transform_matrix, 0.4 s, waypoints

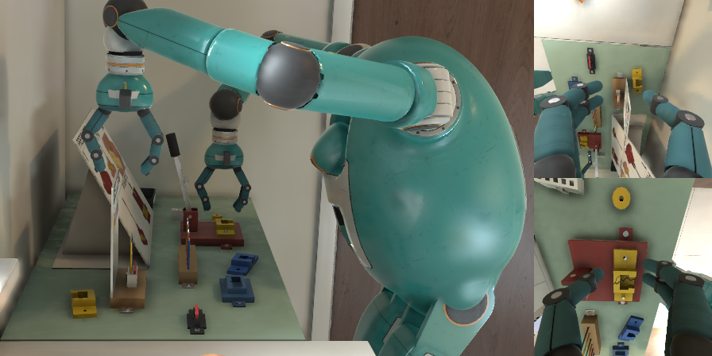R 340 -282 71, -1 -1 -100, -100 -8 1, 54, tips 0 -36 146, 12 34 146, -12 35 147. L 545 252 278, 1 -1 -100, 100 1 1, 56, tips 0 37 145, 12 -36 146, -12 -36 146. Base. Camera 482 1584 566, -13 -97 -22, -99 12 5
right matrix: 0.084 -0.996 -0.007 0.340 -0.996 -0.084 -0.007 -0.282 0.006 0.008 -1.000 0.071; gripper: 0.054; thumb: 0.000 -0.036 0.146; index: 0.012 0.034 0.146; middle: -0.012 0.035 0.147
left matrix: -0.008 1.000 0.009 0.545 1.000 0.008 -0.007 0.252 -0.007 0.009 -1.000 0.278; gripper: 0.056; thumb: 0.000 0.037 0.145; index: 0.012 -0.036 0.146; middle: -0.012 -0.036 0.146
base: 0.000 0.000 0.000

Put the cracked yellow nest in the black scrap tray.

right matrix: 0.001 -1.000 -0.006 0.337 -1.000 -0.001 -0.006 -0.248 0.006 0.006 -1.000 0.047; index: 0.012 0.035 0.146
left matrix: -0.008 1.000 0.009 0.544 1.000 0.008 -0.007 0.252 -0.008 0.009 -1.000 0.278; gripper: 0.057; thumb: 0.000 0.037 0.146
